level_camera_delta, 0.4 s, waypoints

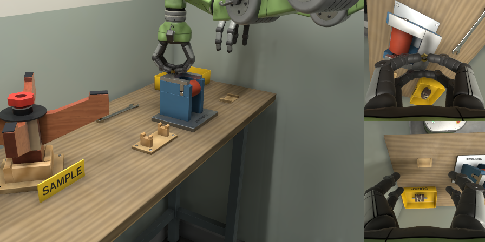R 166 260 1237, 0 100 0, -51 0 -86, 99, tips 19 -58 146, 18 58 147, -18 57 147, -18 -57 147. L -13 322 1106, 0 100 0, -98 0 17, 8, tips 19 11 131, 18 -13 130, -18 -6 130, -18 6 129. Base. Camera 447, 1 39 92, 100 -3 0

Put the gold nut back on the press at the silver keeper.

R500500500500501500501t500499500i500500500m500500500r500500500 L513501490500608500492t499494497i499509495m500506497r500494497 B500500500
